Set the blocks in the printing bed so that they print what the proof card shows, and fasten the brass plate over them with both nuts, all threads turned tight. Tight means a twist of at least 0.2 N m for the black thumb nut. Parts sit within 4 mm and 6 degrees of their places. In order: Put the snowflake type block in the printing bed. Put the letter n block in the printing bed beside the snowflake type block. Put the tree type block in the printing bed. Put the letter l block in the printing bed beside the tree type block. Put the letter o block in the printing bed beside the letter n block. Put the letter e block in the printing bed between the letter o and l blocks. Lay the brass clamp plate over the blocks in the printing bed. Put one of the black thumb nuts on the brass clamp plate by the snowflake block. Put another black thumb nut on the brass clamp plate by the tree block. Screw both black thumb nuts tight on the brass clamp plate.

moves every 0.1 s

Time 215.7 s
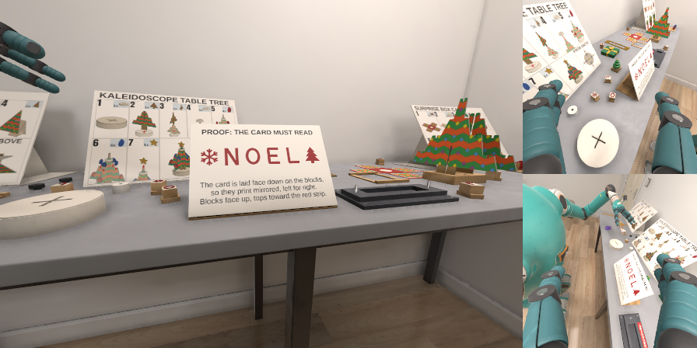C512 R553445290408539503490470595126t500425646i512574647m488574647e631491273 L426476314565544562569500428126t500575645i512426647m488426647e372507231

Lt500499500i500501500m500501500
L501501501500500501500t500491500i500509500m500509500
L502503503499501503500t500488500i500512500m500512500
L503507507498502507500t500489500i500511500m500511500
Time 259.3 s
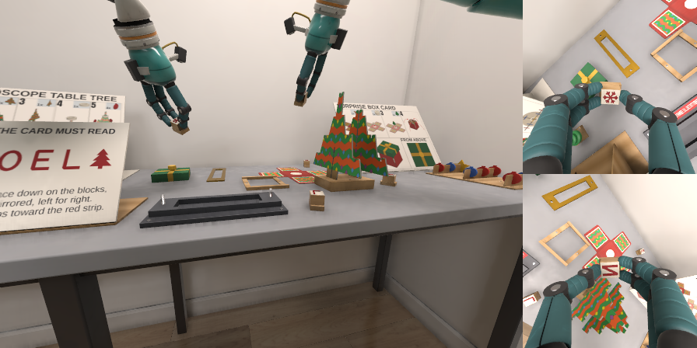C512 R527474368485581557544453577021t500481645i512519646m488519646e599457310 L450489357503580560585530456021t500520645i512482646m488482646e392445273

hold
hold
hold
hold
R500497500 L500497500
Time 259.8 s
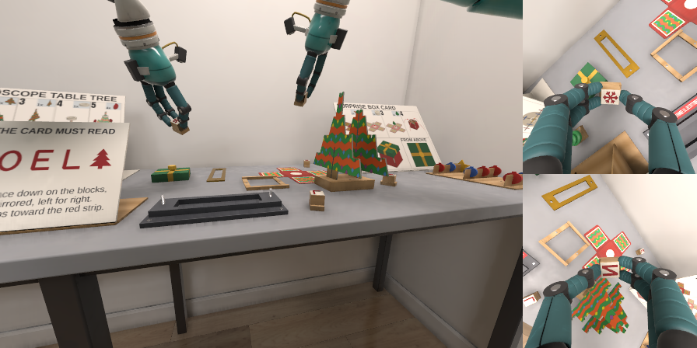C512 R527474368485581557544453577021t500481645i512519646m488519646e599457310 L450489357503580560585530456021t500520645i512482646m488482646e392445273

R500490499e499494500 L500490500e499504502
R500481499501500500500e498487499 L500480500501500500500e498504502
R500474500e498480498 L500474500e500496501
R501472499e498477498 L500472499e502491501
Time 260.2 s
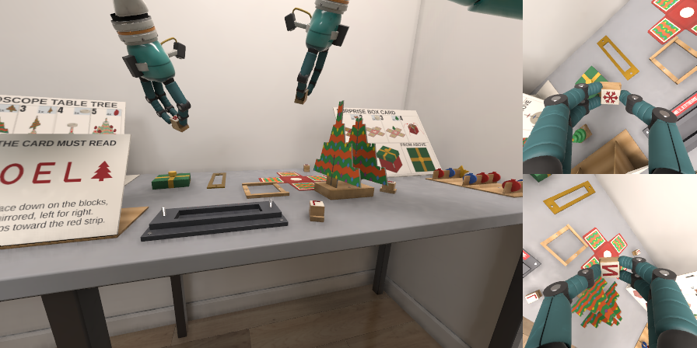C512 R527472367485580558544453577021t500481645i512519646m488519646e598456309 L450487357503579561584530456022t500520645i512482646m488482646e392450273

R500473499e498477497 L501473500e504490500
R500480500500500500500e498480497 L500480500e503490499
R500484501e500480496 L500485500e503488498
R500492502499500500500e501483495 L500493501e503492498
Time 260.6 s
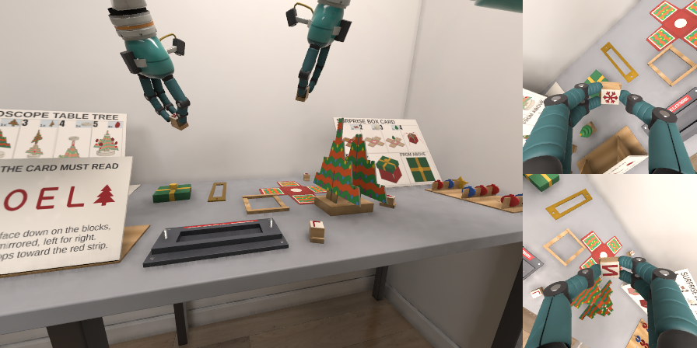C512 R527471366485580558544452576021t500481645i512519646m488519646e598458306 L450487355503579561585530456022t500520645i512482646m488482646e394456271

R500501501 L500501501499500500500e502502500
R499503501 L500503501
hold
L500496500
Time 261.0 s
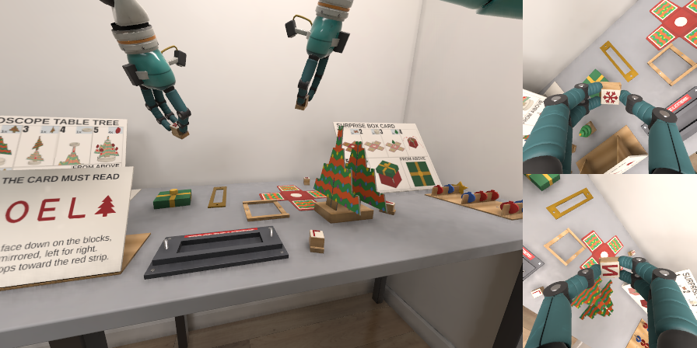C512 R527476366485581557544453577021t500481645i512519646m488519646e598460305 L451491355503580560585530456022t500520645i512482646m488482646e394460271

R501498499
L501500498
L506504496498502502500
L512510492495505503500
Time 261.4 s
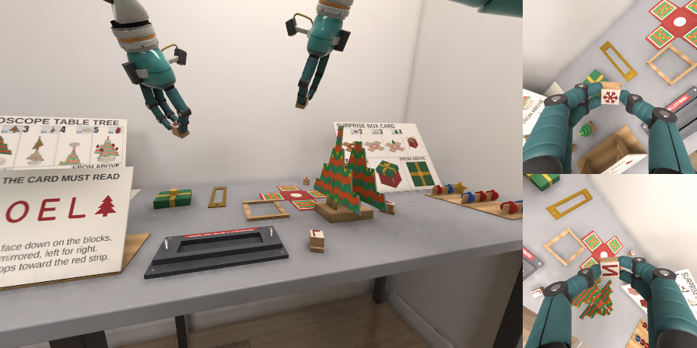C512 R527475366485580557544453577021t500481645i512519646m488519646e598459305 L451491355503580560584530455022t500520645i512482646m488482646e395460271

L522517486492509505500
L530523480489513507500
L536527475489516507500
L538530473490517507500
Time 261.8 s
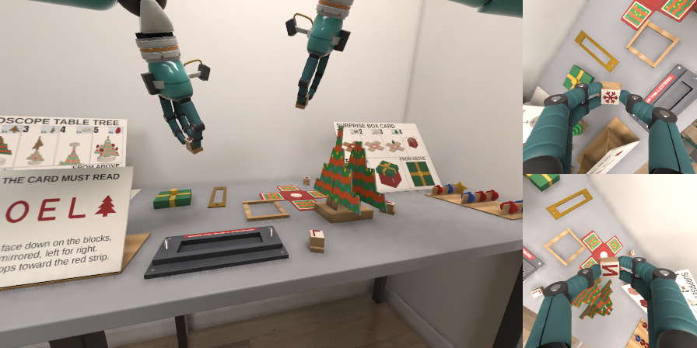C512 R527475366485580557544453577021t500481645i512519646m488519646e598459305 L464501346505588546571530436022t500520645i512482646m488482646e401461276

L539532472492518507500
L539531473494518506500
L540531473493518507500
L539530474491517509500
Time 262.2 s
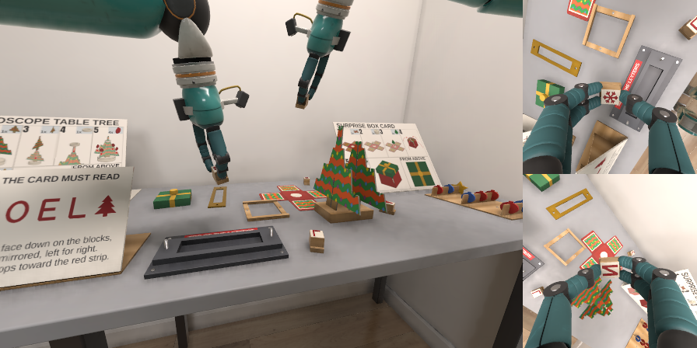C512 R527475366485580557544453577021t500481645i512519646m488519646e598459305 L481516334506594535548528417022t500520645i512482646m488482646e410466282

L537528476490516509500
L532525479490514509500
L524518484491511508500
L516512489493508505500
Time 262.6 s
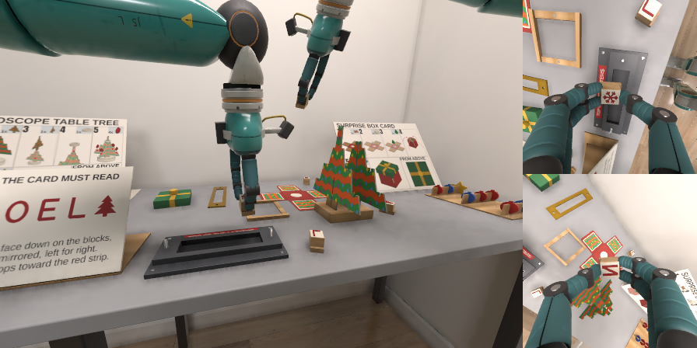C512 R527475366485580557544453577021t500481645i512519646m488519646e598459305 L495526325498598520526520405022t500520645i512482646m488482646e425469287

L509507493496504502500t500490496i500506499
L504503497498502501500
L502501499
hold
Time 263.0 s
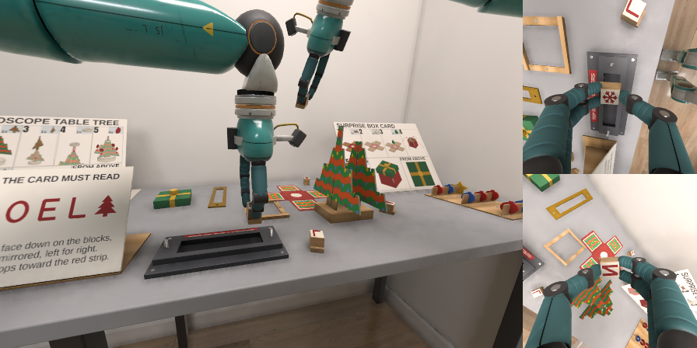C512 R527475366485580557544453577021t500481645i512519646m488519646e598459305 L497528323497599516521516404021t500520645i512481647m488481646e429470288

hold
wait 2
L499503501
L499506502501499499500
L498507503502499498500
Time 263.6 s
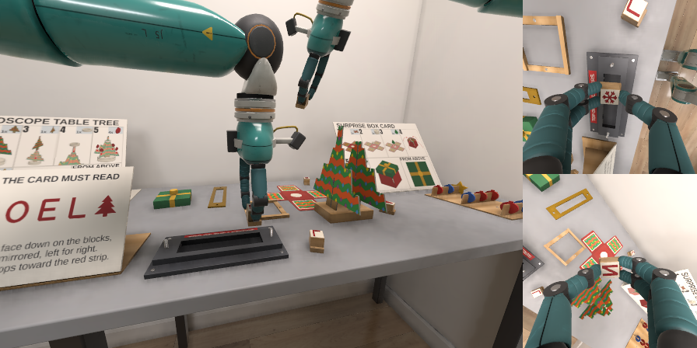C512 R527475366485580557544453577021t500481645i512519646m488519646e598459305 L497529323497599516521516404021t500519645i512481647m488481646e428471288

Rt500509497m500491497 L498507503502500498500
L499506501501500499500
L500506500
L501508500i500508497
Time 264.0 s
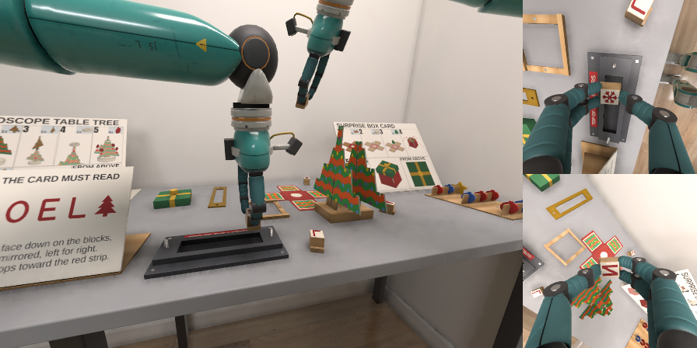C512 R527475366485580557544453577021t500481645i512519646m488519646e598459305 L497533324499598518522518404021t500519645i512481647m488481646e427473288

L501510500
L500509500
L500509500
L500508500
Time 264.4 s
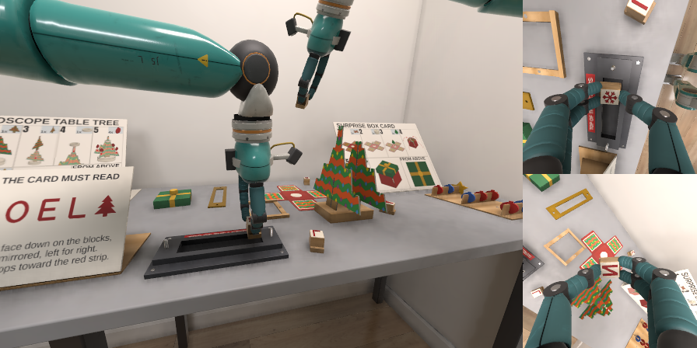C512 R527475366485580557544453577021t500481645i512519646m488519646e598459305 L497536324499598518522518404021t500520645i512481646m488481646e427475288

L500506500
L499503500
L500502499
L500501499499500500500
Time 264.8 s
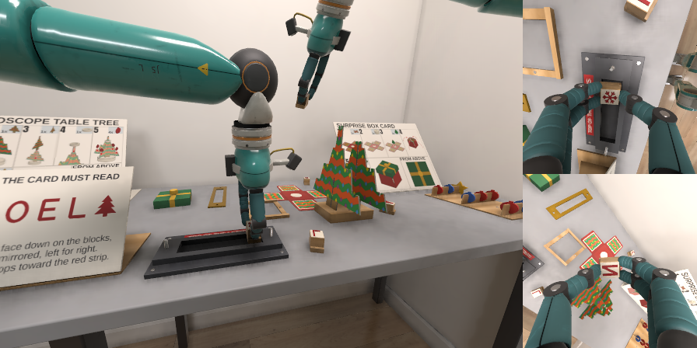C512 R527475366485580557544453577021t500481645i512519646m488519646e598459305 L497539324499598518522518404021t500520645i512481646m488481646e427476288

L500501499498500500500
L500501501495500499500
L500502502492500498500
L500503503491500498500
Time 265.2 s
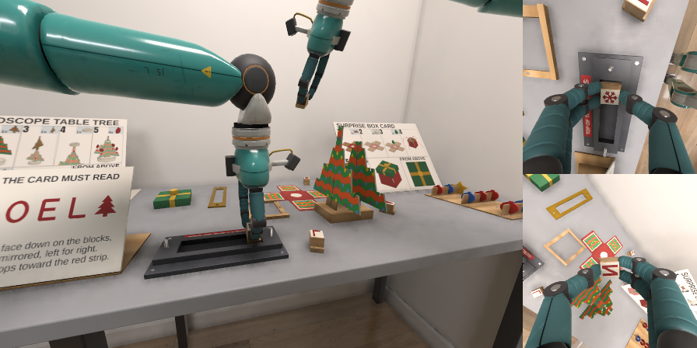C512 R527475366485580557544453577021t500481645i512519646m488519646e598459305 L497539324500599513522512403021t500520645i512481646m488481646e428477288

L501504503493500498500
L502504502495500499500
L502503502
L501502501
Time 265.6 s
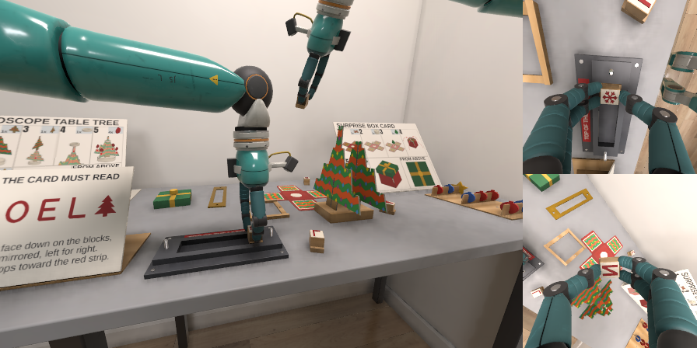C512 R527475366485580557544453577021t500481645i512519646m488519646e598459305 L497541325502600503523502403021t500520645i512481646m488481646e430479288

L501502500
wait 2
Lt500493498i500506499m500506499
Lt500498499i500502499m500502499
Lt500501500i500499500m500499500
Lt500502500i500498500m500498500
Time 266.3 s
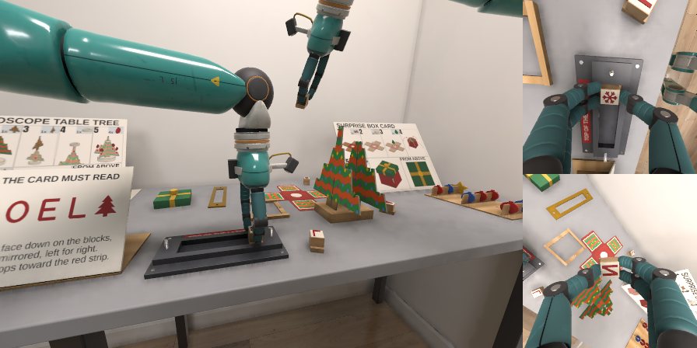C512 R527475366485580557544453577021t500481645i512519646m488519646e598459305 L498541325502600503523503403024t500521645i512480646m488480646e431479288

Lt500503500i500497500m500497500
Lt500504500i500496500m500496500
Lt500506500i500493500m500494500
Lt500505500
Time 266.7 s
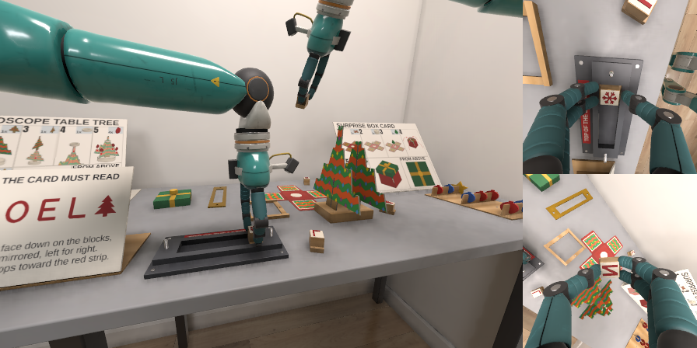C512 R527475366485580557544453577021t500481645i512519646m488519646e598459305 L498541325502600503523503403032t500525645i512476647m488476646e431479288

Lm500496500
Lt500502500
Lt500501501
hold
L499499500
L499494500
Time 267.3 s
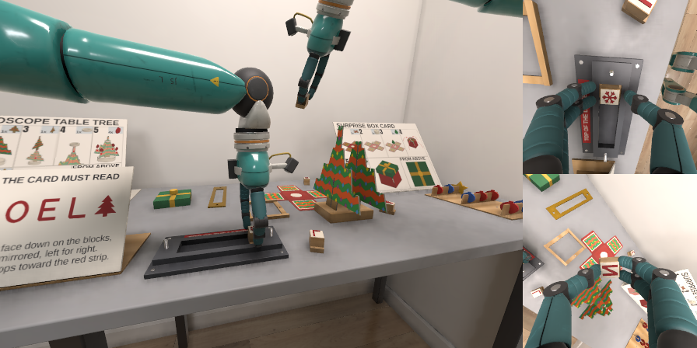C512 R527475366485580557544453577021t500481645i512519646m488519646e598459305 L497541325502600503523503403039t500529646i512472647m488472646e430479288

L499487500
L497475501501499500500
R499501499 L491464501504497499500
R497504496498499499500 L478457502510492498500
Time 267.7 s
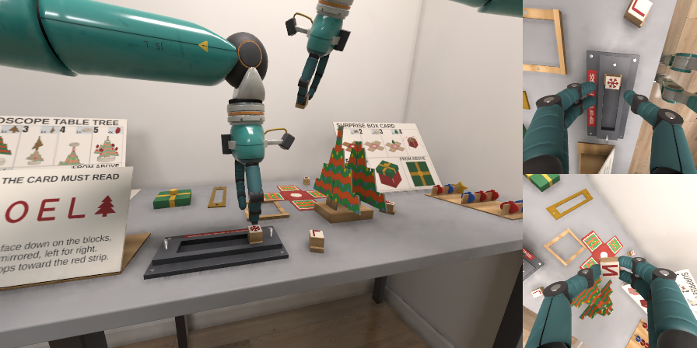C512 R527476365485581557543453577021t500481645i512519646m488519646e598459305 L494529325503600508526507404039t500529646i512472647m488472646e427473288

R493510492497497498500 L466456502514488497500
R486520485494494496500 L460455503517487496500
R481529478492491494500 L457457503517486495500
R478535473491489494500 L454460504515485495500
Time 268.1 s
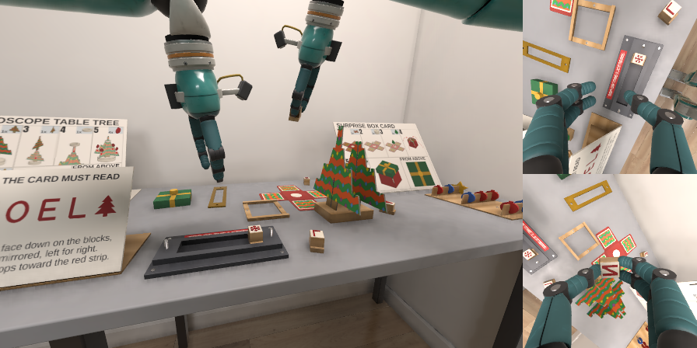C512 R521486358485587548532458585021t500481645i512519646m488519646e596462307 L477509327505594534546528416039t500529646i512472647m488472646e408463280

R476538471491488495500 L451464505514484495500
R475539470493488495500 L447473505512483495500
R475539469495487496500 L443480506509482495500
R474539470496487497500 L441489507507482496500
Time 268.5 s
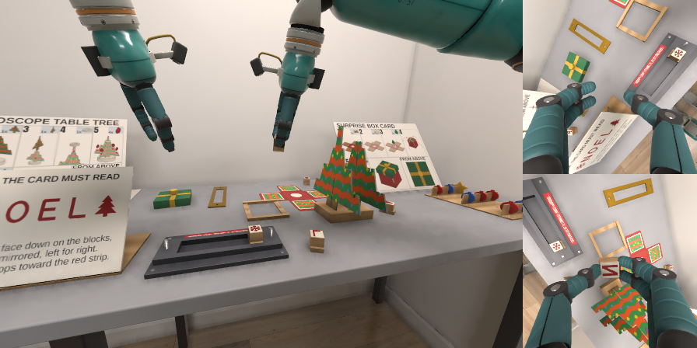C512 R511500346484591538515465592021t500481645i512519646m488519646e591468310 L456499329502587549566536433039t500529646i512472647m488472646e389459266

R475539470496487497500 L440496507505481497500
R475539470494487497500 L439503507504480497500
R475538470493487497500 L439507507504480497500e478501470
R476537472492488496500 L439511507504481496500e481499470
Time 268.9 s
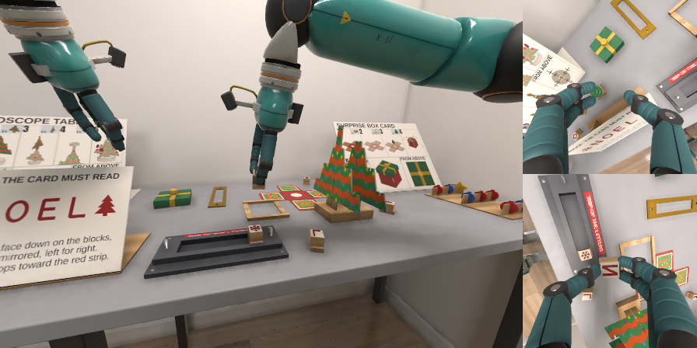C512 R500517332482595527495472596021t500481645i512519646m488519646e584477312 L430499332491584554583536458039t500529646i512472647m488472646e378459253

R479533475491489497500 L441513507504482496500e483504472
R483525480493491498500 L445514506504483496500e486504475
R489519486494493498500 L450516505504484497500
R493510492 L461513504504488498500
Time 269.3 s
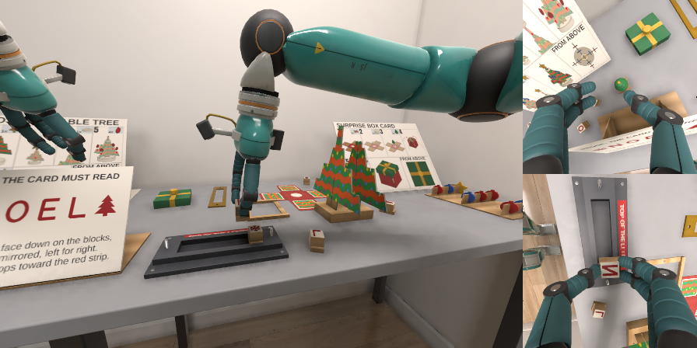C512 R492530322483598513480484597021t500481645i512519646m488519646e577483313 L403506335481581555594532485039t500529646i512472647m488472646e372460241

R497505496498498500500 L473510503503492498500
R499502499 L484505502502495499500
L492502501501497500500
R500500500 L497501500
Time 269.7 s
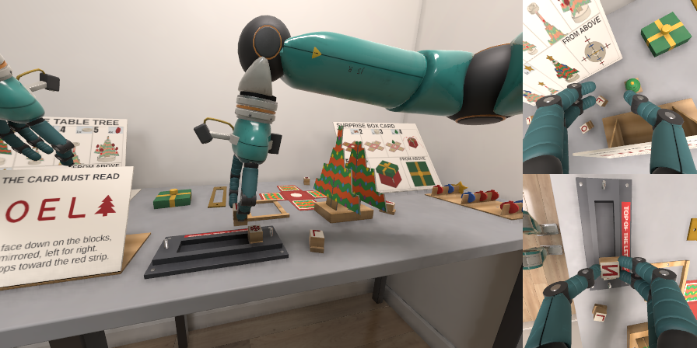C512 R492531322483598512478485596021t500481645i512519646m488519646e576484313 L397508335479580556595530492039t500529646i512472647m488472646e370462239

hold
hold
hold
R500505501501500499500
R500510502
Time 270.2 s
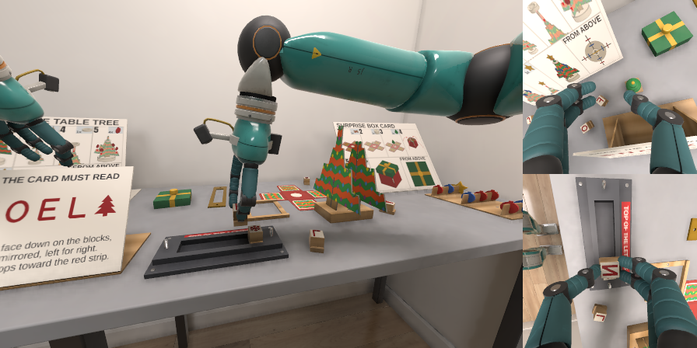C512 R492531322483598512478484596021t500481645i512519646m488519646e576484313 L396508335479580556595531492039t500529646i512472647m488472646e370462238

R500510502
R500507501
R500507500
R500509500
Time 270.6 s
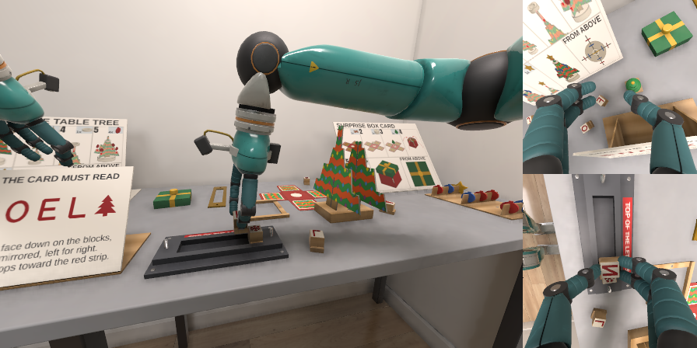C512 R492535322484598513478484596021t500481645i512519646m488519646e576486313 L396508335479580556595531492039t500529646i512472647m488472646e370462238

R500510500
R500509500
R501507500
R501506500
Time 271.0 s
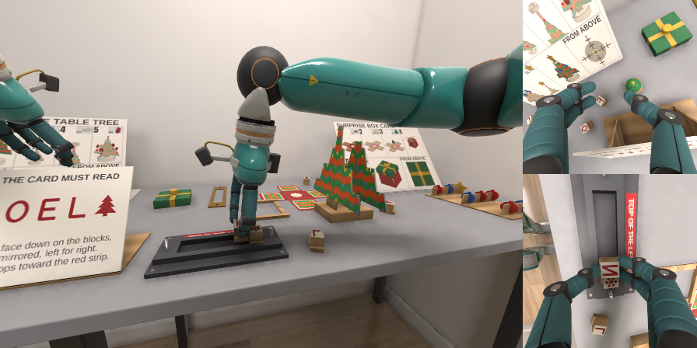C512 R492539322484598513478484596021t500481645i512519646m488519646e576488312 L396508335479580556595531492039t500529646i512472647m488472646e370462238

R500504500
R500503500
R500501499
R500501499498501499500
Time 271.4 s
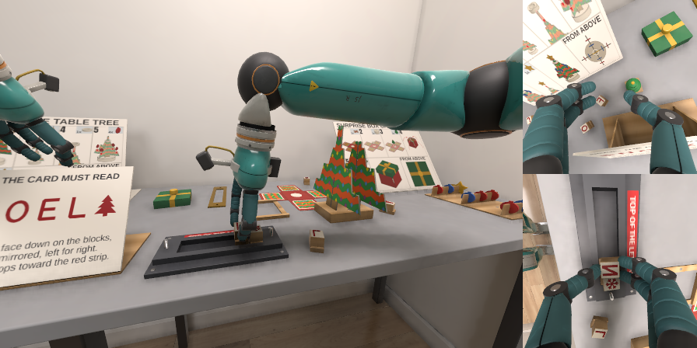C512 R492540322484598513478484596021t500481645i512519646m488519646e576489312 L396508335479580556595531492039t500529646i512472647m488472646e370462238

R500501500494501499500
R500502502491500498500
R500504503491499498500
R501506503493500498500
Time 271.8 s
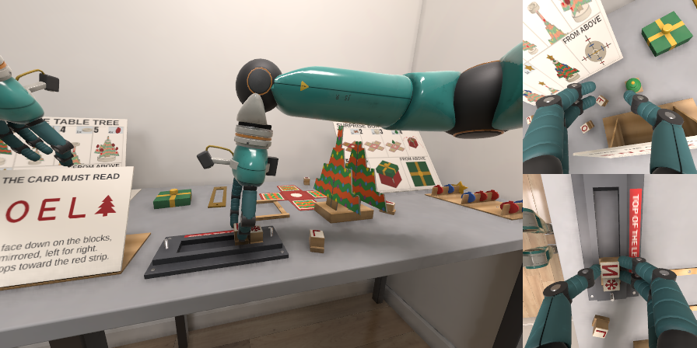C512 R492541322486599502478495597021t500481645i512519646m488519646e574489313 L396508335479580556595531492039t500529646i512472647m488472646e370462238

R502505502496500499500
R502503501498500500500
R502502501
hold
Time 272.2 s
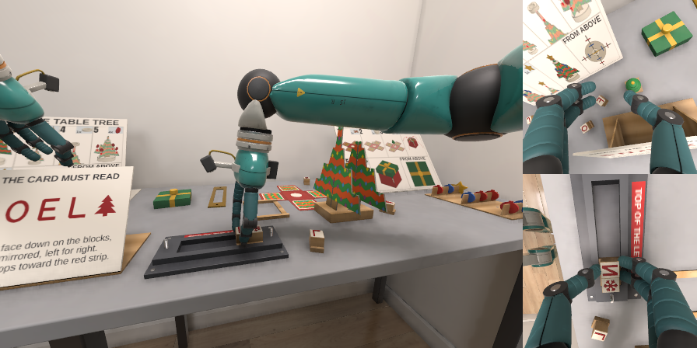C512 R493543323487599498478499598021t500481645i512519646m488519646e574490312 L396508335479580556595531492039t500529646i512472647m488472646e370462238

hold
Rt500507498i500495499m500493498
Rt500502499i500498499m500498499
Rt500499500i500501500m500501500
Rt500498500i500502500m500502500
R500501500t500497500i500503500m500503500
Rt500496500i500504500m500504500
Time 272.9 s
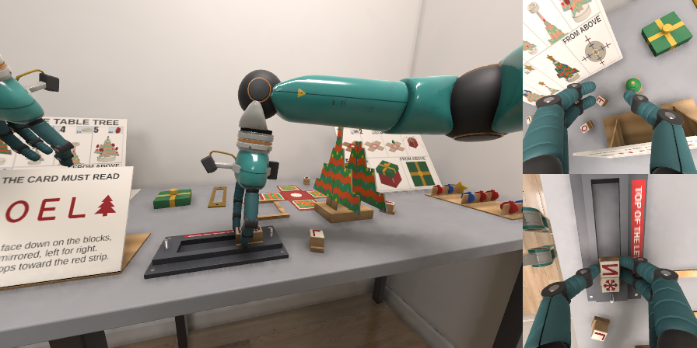C512 R493543323487599498479499598026t500478645i512521646m488521646e574490312 L396508335479580556595531492039t500529646i512472647m488472646e370462238

Rt500494500i500505500m500505500
hold
Ri500503500m500503500
hold
R500499500
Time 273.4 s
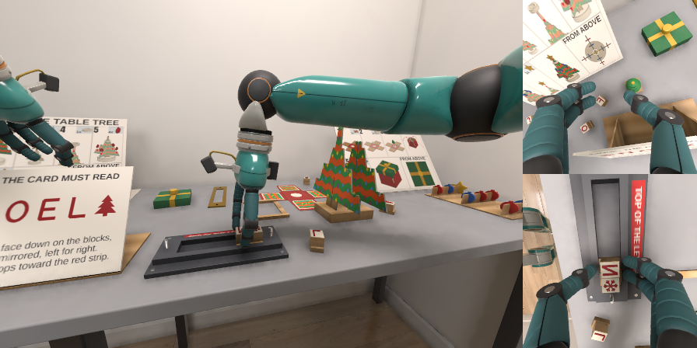C512 R493543323487599498479499598037t500472645i512526646m488526646e574490312 L396508335479580556595531492039t500529646i512472647m488472646e370462238

R500494500
R501487500
R506477500502503500500
R513470500505506502500
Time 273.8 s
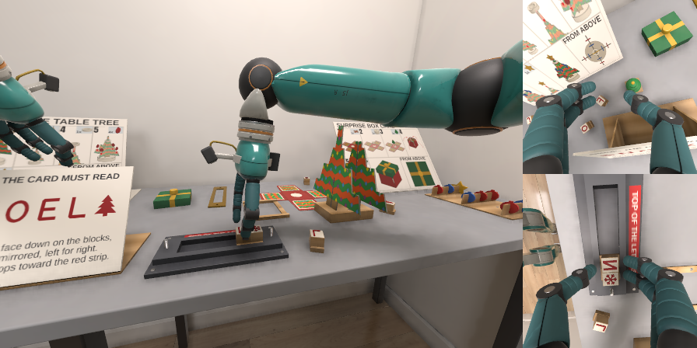C512 R493539323487599499479499598037t500472645i512527646m488527646e575487313 L396508335479580556595531492039t500529646i512472647m488472646e370462238

R528472501511513505500
R542479502516521508500
R548481503516526510500
R546478504514529512500
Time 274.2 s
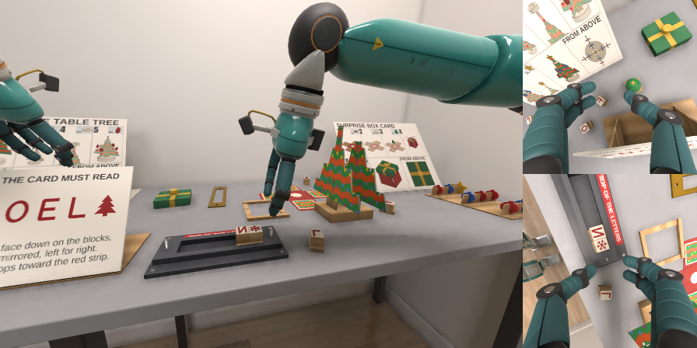C512 R509527325480595525509477597037t500472645i512527646m488527646e595481307 L396508335479580556595531492039t500529646i512472647m488472646e370462238

R541474506510533513500
R537471509505536513500
R536470512500538512500
R538472512496538510500
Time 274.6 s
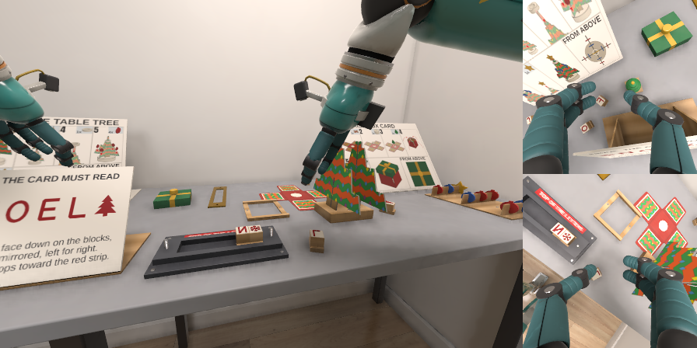C512 R527514329481588544561475575037t500472645i512527646m488527646e611474298 L396508335479580556595531492039t500529646i512472647m488472646e370462238

R542475513493536506500
R546479513491534503500
R548482513491532500500
R550484513491530498500
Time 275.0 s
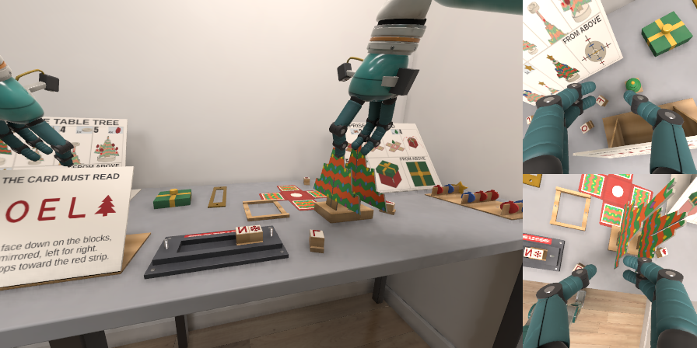C512 R547505335499592539592486536037t500472645i512527646m488527646e618467292 L396508335479580556595531492039t500529646i512472647m488472646e370462238

R551487513491529496500
R551489513492530495500
R550494515493530495500e504492495
R549502518494531497500e503489495
